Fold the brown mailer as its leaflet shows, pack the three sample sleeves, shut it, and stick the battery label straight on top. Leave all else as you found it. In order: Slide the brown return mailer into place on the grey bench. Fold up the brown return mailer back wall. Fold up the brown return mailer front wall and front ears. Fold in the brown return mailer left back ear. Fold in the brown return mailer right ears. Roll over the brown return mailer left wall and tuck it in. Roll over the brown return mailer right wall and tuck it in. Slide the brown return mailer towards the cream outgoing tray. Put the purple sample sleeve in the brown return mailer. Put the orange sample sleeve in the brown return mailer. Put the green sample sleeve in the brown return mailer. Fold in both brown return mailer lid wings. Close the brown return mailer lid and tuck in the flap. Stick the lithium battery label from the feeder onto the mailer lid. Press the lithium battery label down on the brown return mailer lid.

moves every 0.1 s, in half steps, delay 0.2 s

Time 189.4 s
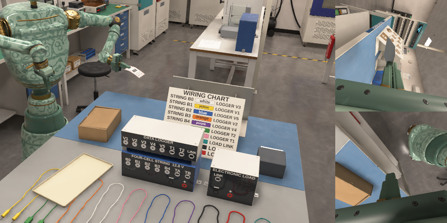C528 R357679634511598513422500562000e285605605 L447684744585510448509401495000e404632826

B523438550
B522441548
B520444545
B519446543
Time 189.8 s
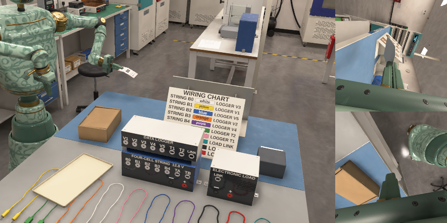C528 R364679616509598515413500550000e298605578 L436684739592510461509401496000e382632814

B518450541
B517453539
B516456536
B514460532
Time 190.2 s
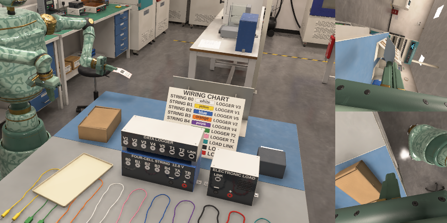C528 R372679603507598516408500538000e311605557 L428684734596510473510401497000e366632802

B512464529
B511467526
B510471523
B509476520
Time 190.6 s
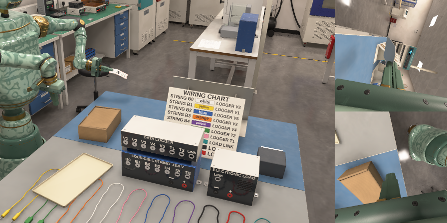C528 R379679594505598517404500529000e322605543 L423684729598510482510401498000e355632792

B507480516
B505484513
B503489509
B502493505
